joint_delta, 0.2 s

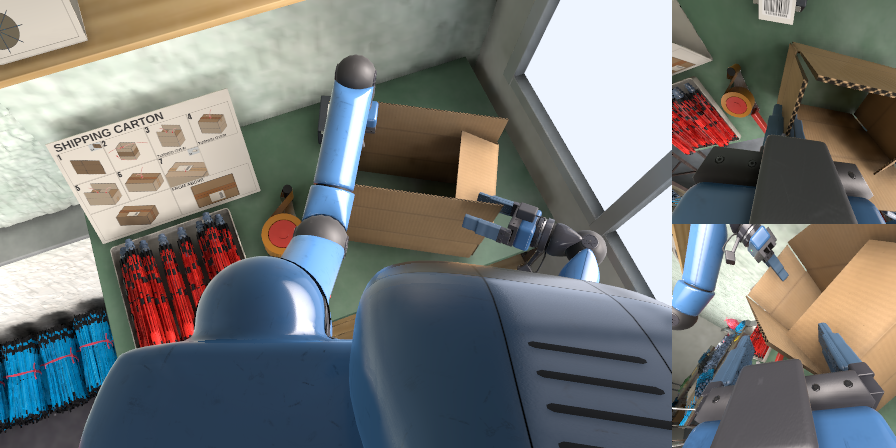R joints 6 7 81 80 -85 -58, 515 -40 285, 18 97 -17, 81 -24 -53, 93. L joints 4 33 75 0 -111 5, 607 252 278, -5 -1 -100, 16 -99 0, 8. Torso joints 840. Base. Camera -25 108 1416, 35 10 -93, 27 -96 0

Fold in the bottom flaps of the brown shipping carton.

R498511460498504492501 L500502496502504509493 B500500500
